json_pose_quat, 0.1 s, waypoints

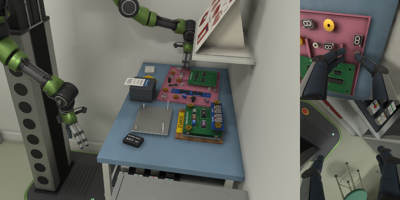R 146 -204 723, 26 -13 -96, 70 -65 28, 126, tips 0 -75 146, 12 74 147, -12 74 147. L 580 416 836, -5 -11 -99, 7 99 -12, 21, tips 0 20 145, 12 -19 147, -12 -19 147. Base. Camera 598 -1119 1503, -12 85 -51, 99 15 2
{"right": {"position": [0.146, -0.204, 0.723], "rotation": [0.114, 0.904, 0.401, 0.092], "gripper": 0.126, "thumb": [0.000, -0.075, 0.146], "index": [0.012, 0.074, 0.147], "middle": [-0.012, 0.074, 0.147]}, "left": {"position": [0.580, 0.416, 0.836], "rotation": [0.021, -0.036, -0.997, 0.058], "gripper": 0.021, "thumb": [0.000, 0.020, 0.145], "index": [0.012, -0.019, 0.147], "middle": [-0.012, -0.019, 0.147]}, "base": [0.000, 0.000, 0.000]}

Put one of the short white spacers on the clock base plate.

{"right": {"position": [0.146, -0.205, 0.723]}, "left": {"position": [0.566, 0.410, 0.835], "rotation": [0.021, -0.040, -0.997, 0.058], "thumb": [0.000, 0.021, 0.145]}, "base": [-0.001, 0.000, 0.000]}
